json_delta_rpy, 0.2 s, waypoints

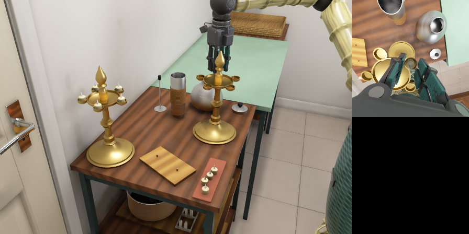R 623 -272 254, 0 -1 -100, -60 -80 1, 32. Camera 411 822 727, 27 -80 -53, -95 -33 0

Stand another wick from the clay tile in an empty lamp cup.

{"arm": {"position": {"x": 2.4, "y": 1.2, "z": 21.7}, "rotation": {"roll": 0.0, "pitch": 0.0, "yaw": -0.5}}}
